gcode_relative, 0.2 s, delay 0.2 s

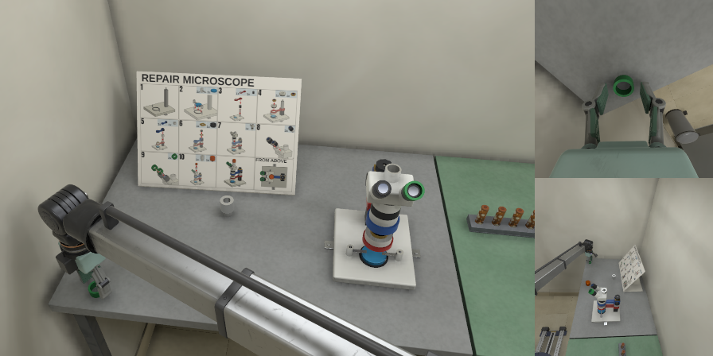R 921 -417 29, 0 0 -100, -86 50 0, 53. Base. Camera 486 142 891, 9 -73 -67, -99 -12 1

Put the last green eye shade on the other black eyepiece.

G4 P0
